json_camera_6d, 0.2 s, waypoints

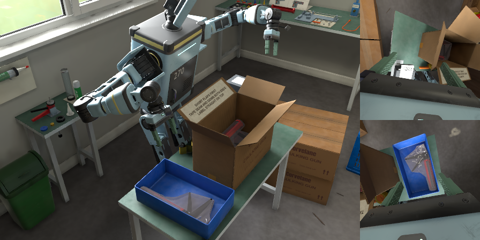R -54 71 1451, 30 88 37, -62 47 -63, 89. L 513 -378 1962, -1 99 11, -59 9 -81, 110. Base. Camera 1293, -3 -82 -57
{"right": {"position": [-0.054, 0.071, 1.451], "rotation": [0.724, 0.043, -0.689, -0.623, 0.471, -0.625], "gripper": 0.089}, "left": {"position": [0.513, -0.378, 1.962], "rotation": [0.810, 0.077, -0.581, -0.586, 0.086, -0.806], "gripper": 0.110}, "base": [0.000, 0.000, 0.000]}

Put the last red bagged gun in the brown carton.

{"right": {"position": [-0.066, 0.100, 1.483], "rotation": [0.729, 0.045, -0.683, -0.617, 0.474, -0.628], "gripper": 0.086}, "left": {"position": [0.513, -0.378, 1.962], "rotation": [0.807, 0.073, -0.587, -0.591, 0.075, -0.803], "gripper": 0.110}, "base": [0.000, 0.000, -0.001]}
